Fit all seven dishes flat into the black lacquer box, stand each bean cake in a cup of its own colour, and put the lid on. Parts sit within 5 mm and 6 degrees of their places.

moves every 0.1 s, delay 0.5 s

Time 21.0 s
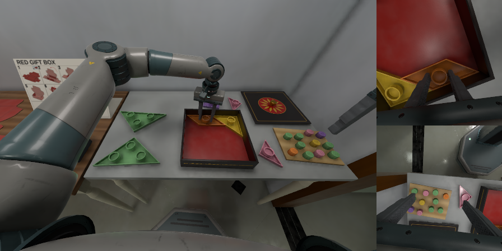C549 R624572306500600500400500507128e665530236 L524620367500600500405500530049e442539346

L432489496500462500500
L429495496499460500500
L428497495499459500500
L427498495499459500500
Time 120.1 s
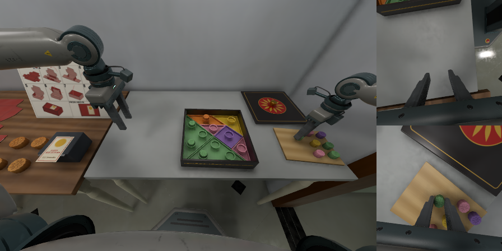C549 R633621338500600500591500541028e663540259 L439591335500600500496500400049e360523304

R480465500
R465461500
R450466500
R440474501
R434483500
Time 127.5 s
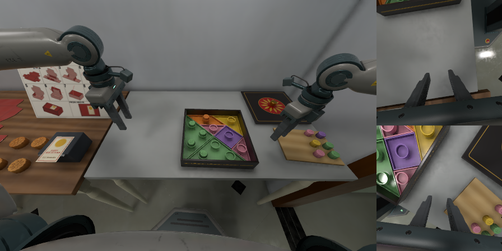C549 R598603324499600500591501541040e659529265 L439591335500600500496500400049e360523304

R566513486
R555519488
R539523492
R523520495
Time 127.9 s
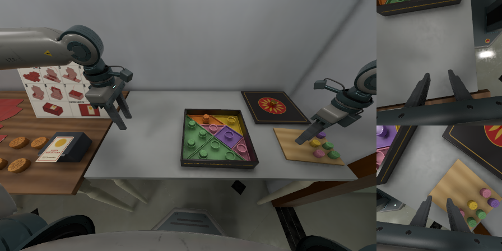C549 R620604320499600500591501541040e666539247 L439591335500600500496500400049e360523304

hold
R504505499
hold
hold
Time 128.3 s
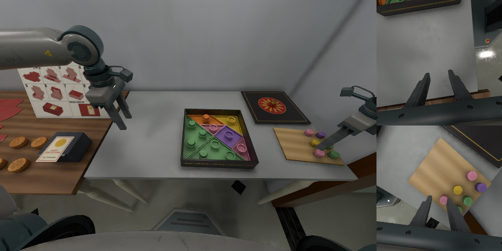C549 R637608316499600500591501541040e667546237 L439591335500600500496500400049e360523304

R499499499
hold
hold
R498499499
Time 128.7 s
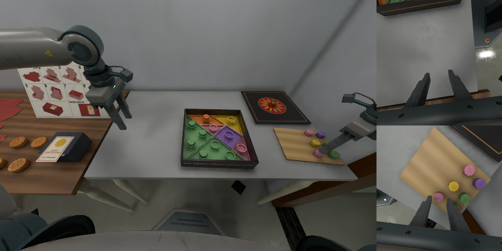C549 R642613315500600500591500541040e667548234 L439591335500600500496500400049e360523304

R497498499
hold
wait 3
R499508499
R499517499
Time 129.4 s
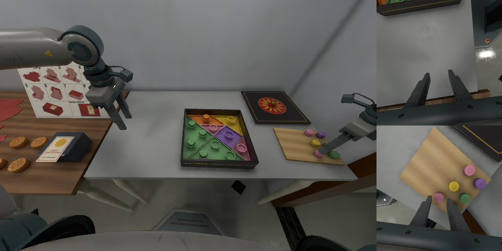C549 R641613315500600500591500540040e667548234 L439591335500600500496500400049e360523304

R499523499
R499522499
R500515499
hold
hold
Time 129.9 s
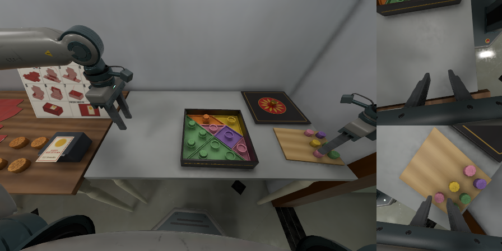C549 R641614315500600500591500541040e667548234 L439591335500600500496500400049e360523304

R499500499500500500486
R499499499
hold
hold
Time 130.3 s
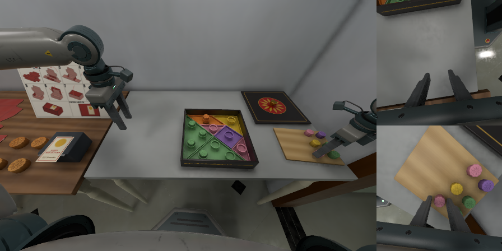C549 R641620315500600500591500541040e667549235 L439591335500600500496500400049e360523304

hold
hold
R497488500
R493477501
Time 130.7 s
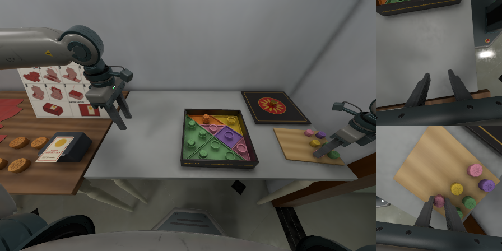C549 R641621315500600500591500541027e667549235 L439591335500600500496500400049e360523304

R481466505
R467461509e497480523
R452465514e495473536
R443473517e492468544
R437483518e489467549
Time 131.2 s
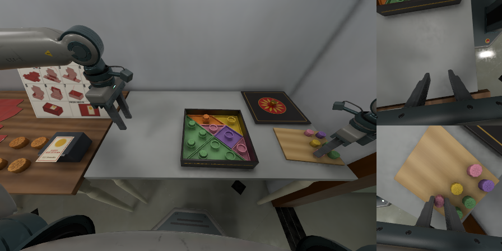C549 R641619315500600500591500540026e667549235 L439591335500600500496500400049e360523304

R434489519
R433494519
R433497519
R433499519
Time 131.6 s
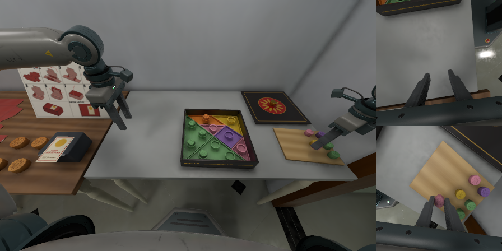C549 R628608320500600500591500541026e666542244 L439592335500600500496500400049e360523304

R432499520e470475560
R432499520e465476561
R432499520e461477560
R432499520
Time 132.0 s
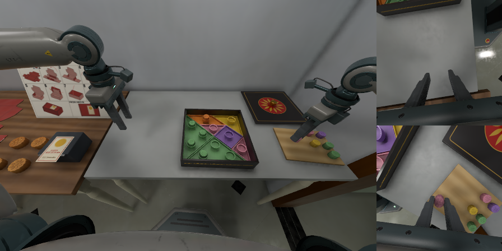C549 R607605326501600500591499540026e661532262 L439591335500600500496500400049e360523304

R433499520
R433499520
R433500519e450487551
R433499519
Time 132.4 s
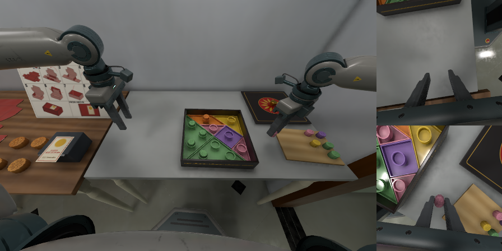C549 R585605333501600499591499541026e651524281 L439591335500600500496500400049e360523304

R433500519
R434500519
R437500519
R447501515
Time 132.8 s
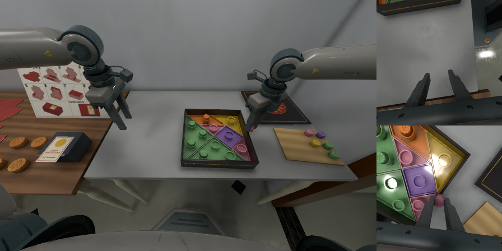C549 R566605339501600499591500540026e640520295 L439591335500600500496500400049e360523304

R460502511
R476501506
hold
hold
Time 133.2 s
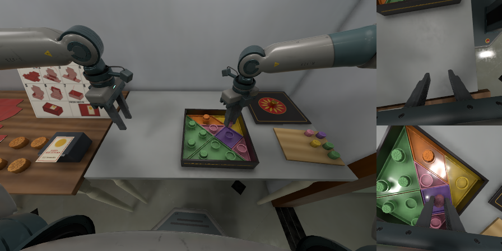C549 R545605346501600499591500541026e622516311 L439591334500600500496500400049e360523304

hold
hold
hold
hold
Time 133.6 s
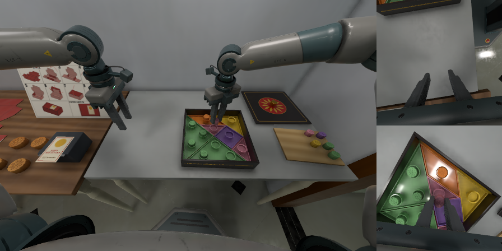C549 R533606350501600499591500540026e609517319 L439592334500600500496500400049e361523304

R502500499
R503500499e500498499
hold
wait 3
R501508499
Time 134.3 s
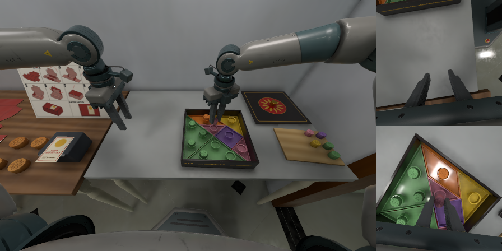C549 R532606350500600500591500540026e609517320 L439591334500600500496500400049e360523304

R501517499
R501523499
R500524499
R500520499
